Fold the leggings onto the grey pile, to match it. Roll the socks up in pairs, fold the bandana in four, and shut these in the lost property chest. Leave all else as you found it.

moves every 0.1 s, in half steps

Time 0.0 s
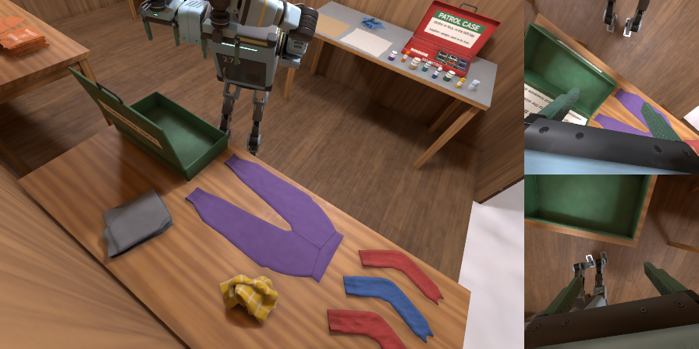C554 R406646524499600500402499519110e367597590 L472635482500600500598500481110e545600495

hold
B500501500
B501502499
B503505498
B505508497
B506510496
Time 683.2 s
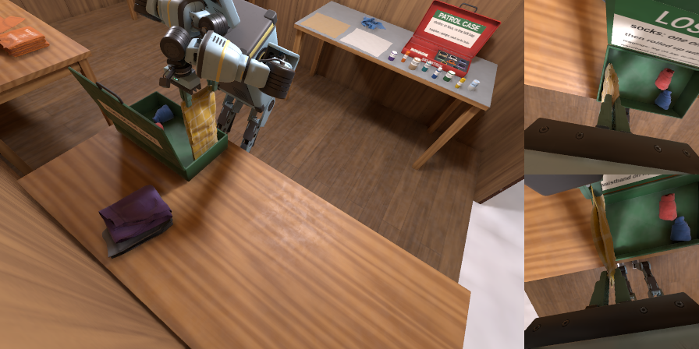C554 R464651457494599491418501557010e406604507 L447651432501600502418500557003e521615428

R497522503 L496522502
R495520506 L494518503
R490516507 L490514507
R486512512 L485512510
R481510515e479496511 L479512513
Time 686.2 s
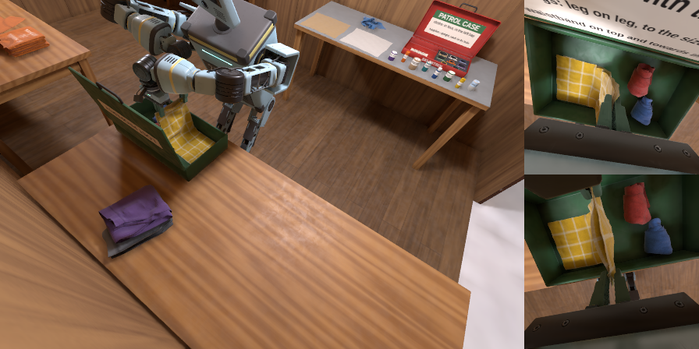C554 R427690483494599491418500557010e365618526 L409690458501600501418500557003e483631436

R476528516 L476528516
R479526516 L478528515
R481526515 L479526513
R482524513 L482524513
R482522513 L483522512
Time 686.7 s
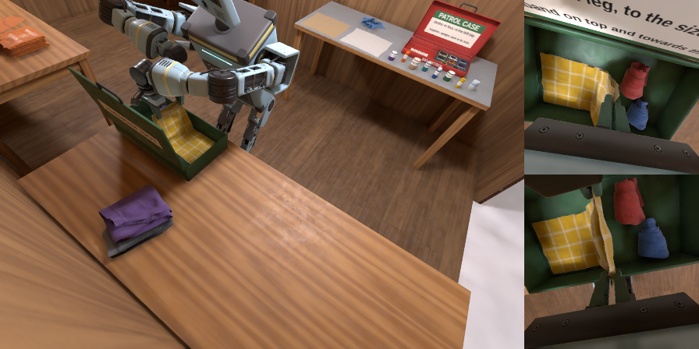C554 R421697487494599491418500557010e360623530 L404697462501600501418500557003e477635440

R483520512 L483520512
R486520512 L485520510
R488518510 L486518509
R489516509 L488516507
R493510504 L493510504
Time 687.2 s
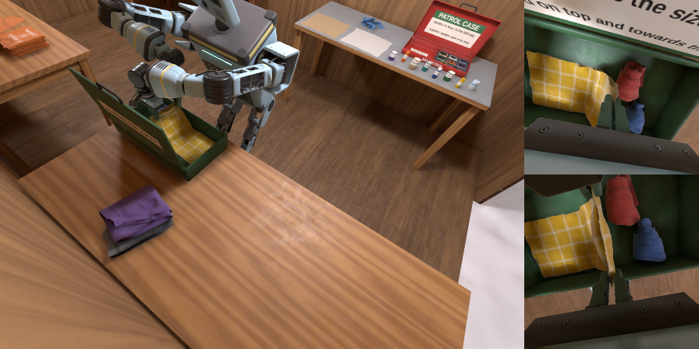C554 R417702490494599491418500557010e357626533 L400702465501600502418500557003e472638443

hold
hold
hold
hold
R490492507 L489492509
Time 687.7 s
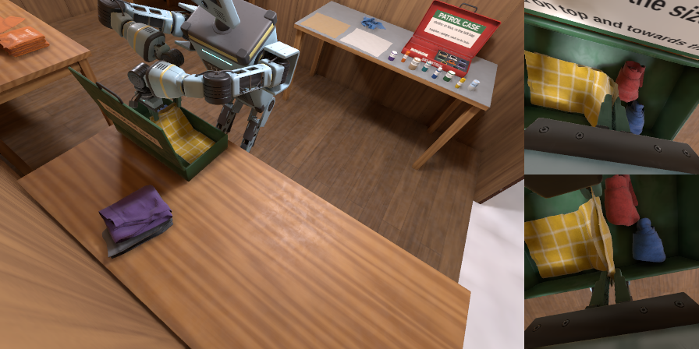C554 R417703490494599491418500557010e357626533 L399702465501600501418500557003e472638443

R479484513 L478486515
R476484516e486490533 L478484518
R482488513501500499500e492488526 L484488515500502500500
R490492507e496492516 L489492509
R493496504e496500510 L493496504
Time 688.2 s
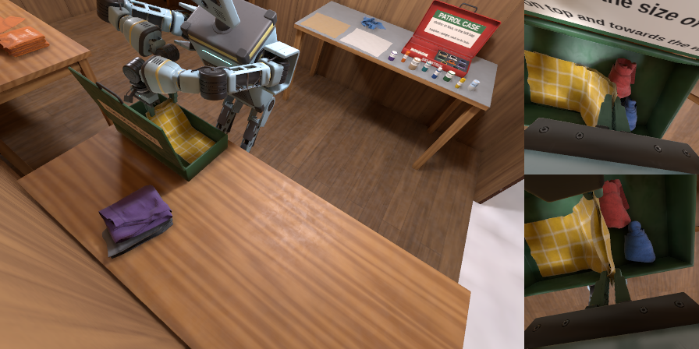C554 R412699493495599491418500557010e354624539 L395700469501600502418500558003e468638447

R494496503
hold
R504502496 L504504498
R511508491 L510508493
R518512487 L518512487
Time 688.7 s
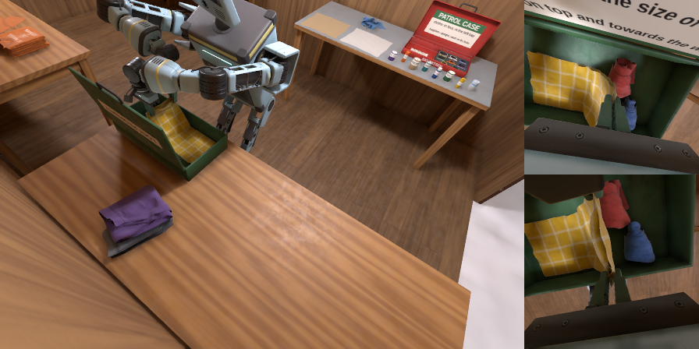C554 R413700493494599492418500557010e354624539 L395700468501600501418500558003e469638447

R522514485 L524514484
R525512482503500503500 L525514482501500501500
R525510482503500506500 L525512482503500503500
R528510479503500506500 L528510479504500504500
R530510479502500504500 L530508479504500504500
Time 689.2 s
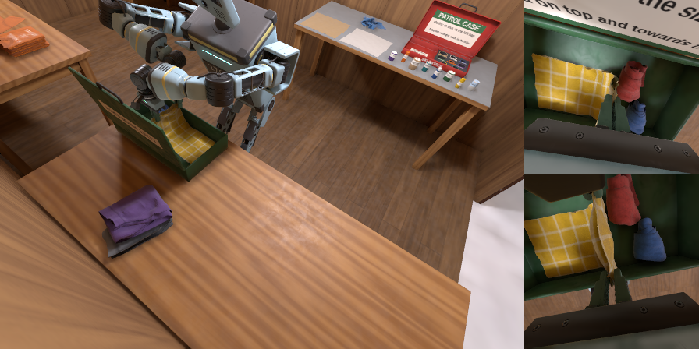C554 R419703488491599494418497557010e360625528 L402703463499600503418497558003e476639440

R530508479503500506500 L530508479503500506500
R529510481503500506500 L529510481503500506500
R528512482504500504500 L526512481504500504500
R525514482503500503500 L525514482504500504500
R523514481502500504500e534500466 L525516482
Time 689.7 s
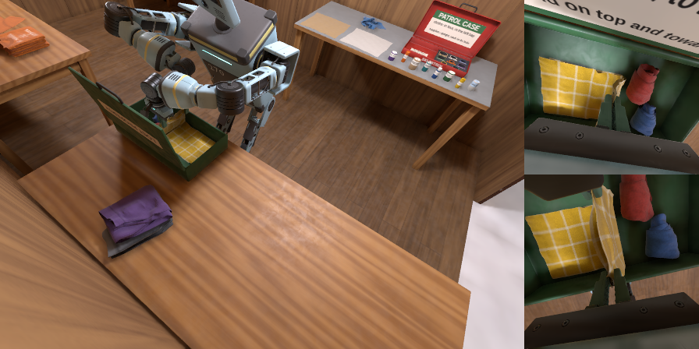C554 R427706483487599497418491557010e369626517 L409706458494600507419491557003e486640432

R524516484503500506500 L524518484502500504500
R522518485 L524518484503500506500
R522520485503500503500 L522520485504500504500e529504483
R521522484504500504500 L521520484504500504500e528506485
R521520484503500506500 L521518484503500506500
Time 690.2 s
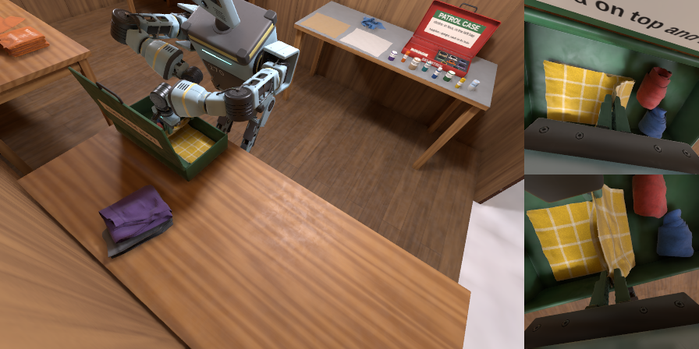C554 R433711479483599500419486557010e377629509 L415711454490599509419486557003e494642427

R522520485502500504500 L524520484503500506500
R522520485502500504500 L522522485504500504500
R522520485503500506500 L522522485504500504500
R524520484503500506500 L522520485504500504500
R524522484504500504500 L524520484503500506500
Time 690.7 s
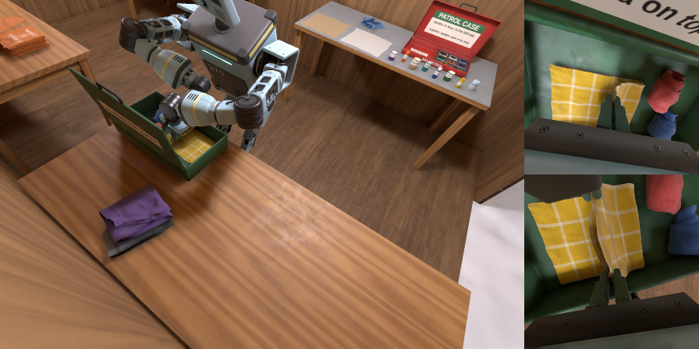C554 R439716474478598502420481557010e386633502 L421716450485598513420481557003e502646424

R522522485504500504500 L522522485503500506500
R521522484503498506500 L522522485503500506500
R519520485502498504500 L519520485504500504500
R514514491501500501500 L514514491
hold
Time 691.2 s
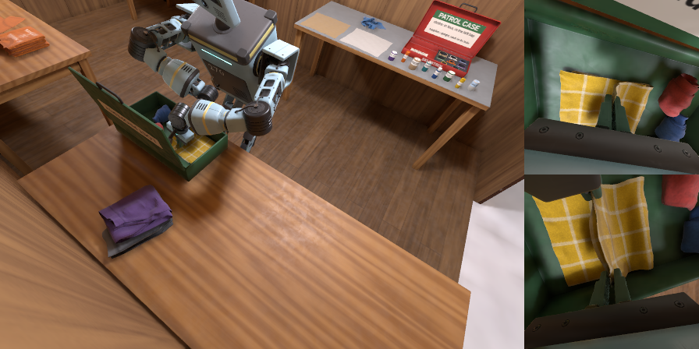C554 R444721471475597505420476556010e394637497 L427722446481597516421476556003e510650421

R500500500500500500500
hold
hold
R503500497 L504500496
R507500496499500499500 L507500493
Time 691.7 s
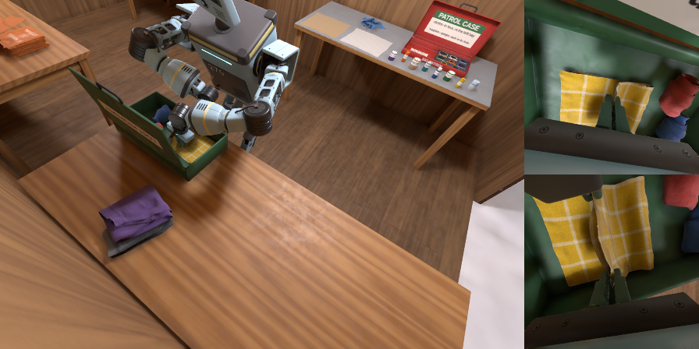C554 R444721471475597505420476556010e395637497 L427722446482597515421476556003e510650421

R510500493498500496500 L510500493
R510502493 L510500493
R508502494498500496500 L510502493
R510502493e508498497 L508502494
R508500491497500497500 L508502494
